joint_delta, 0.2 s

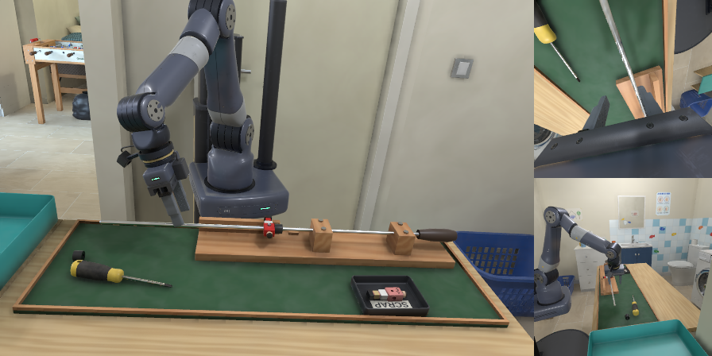R joints 37 29 85 20 72 64, 445 -196 895, 12 31 -94, -95 31 -2, 54. Torso joints 387. Base. Camera 1200 -274 1332, -86 30 -42, 29 95 8

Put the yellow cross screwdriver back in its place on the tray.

R574593397557567433500 B500500500
